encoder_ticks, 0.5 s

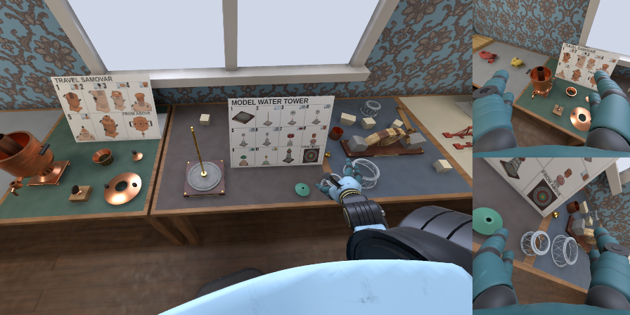R joints -47 1 26 132 -3 -35 56, 323 -455 153, 69 -46 -57, 14 -68 72, 112, tips 19 -66 131, 19 66 131, -19 66 131, -19 -66 131. L joints -10 52 51 127 56 -73 102, 469 501 509, 91 16 -38, 17 -99 0, 112, tips 19 66 131, 19 -66 131, -19 -66 131, -19 66 131. Torso joints 792. Base. Head -18 54. Camera 120 -21 722, 56 -18 -81, -31 -95 0
1511,2056,2340,3548,2015,1646,2689,112,19,-66,131,19,66,131,-19,66,131,-19,-66,131,1939,2635,2625,3491,2681,1214,3206,112,19,66,131,19,-66,131,-19,-66,131,-19,66,131,792,0,0,2048,1843,2662

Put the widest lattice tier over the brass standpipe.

1742,2100,2559,3290,2247,1657,2910,112,19,-66,131,19,66,131,-19,66,131,-19,-66,131,1939,2635,2624,3491,2680,1214,3207,112,19,66,131,19,-66,131,-19,-66,131,-19,66,131,792,0,0,2048,1843,2661
